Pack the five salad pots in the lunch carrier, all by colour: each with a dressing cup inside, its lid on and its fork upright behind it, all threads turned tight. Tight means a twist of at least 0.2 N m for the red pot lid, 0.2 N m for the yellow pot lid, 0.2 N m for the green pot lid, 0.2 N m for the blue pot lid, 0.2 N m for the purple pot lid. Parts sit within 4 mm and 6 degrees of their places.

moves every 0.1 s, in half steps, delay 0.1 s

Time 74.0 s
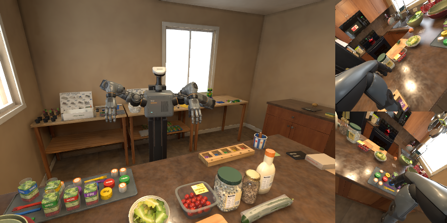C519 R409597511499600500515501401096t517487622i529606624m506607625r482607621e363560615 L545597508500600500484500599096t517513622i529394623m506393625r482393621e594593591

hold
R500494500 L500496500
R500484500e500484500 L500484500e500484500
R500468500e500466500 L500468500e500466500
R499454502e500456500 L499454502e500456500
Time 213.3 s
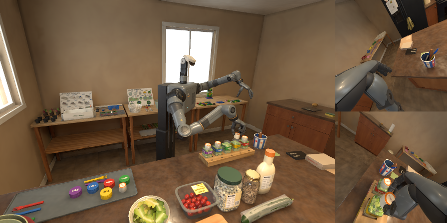C519 R632632523500600500599501515032t517522623i526570625m506570624r487542557e529615492 L683584623500600500414500550096t517513622i529394623m506393625r482393621e611572702

R500498500501500498500
hold
R501508503
R502520505499500497500
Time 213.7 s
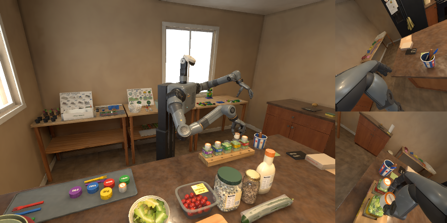C519 R632632523500600500599500515032t517522623i526570625m506570624r487542557e529615492 L683584623500600500414500550096t517513622i529394623m506393625r482393621e611572702

R502528505
R499528502499500497500
R500526500
R500524500
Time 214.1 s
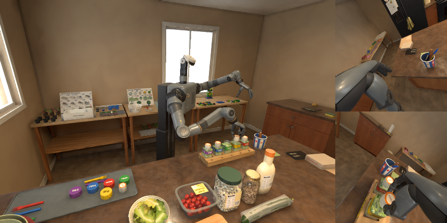C519 R632637524502600499599498515032t517522623i526570625m506570624r487542557e527617493 L683584623500600500414500550096t517513622i529394623m506393625r482393621e611572702

R500518500
R500516500
R500514500
hold
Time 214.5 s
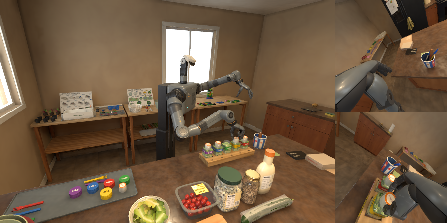C519 R632642524502600499599498515032t517522623i526570625m506570624r487542557e526619494 L683584623500600500414500550096t517513622i529394623m506393625r482393621e611572702

hold
R500500500
hold
Rt501505499i500497499m500498499
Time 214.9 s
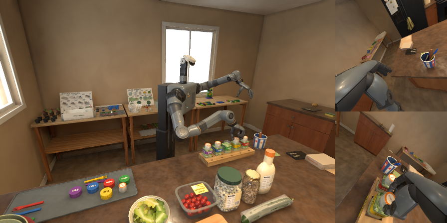C519 R632642524502600499599498515032t517522623i526570625m506570624r487542557e526619494 L683584623500600500414500550096t517513622i529394623m506393625r482393621e611572702

R500498500t500501500i500499500m500499500
R500496500t500499500i500501500m500501500
R500492500t500499500i500502500m500502500
R493478495500502500500t500498500i500503500m500503500
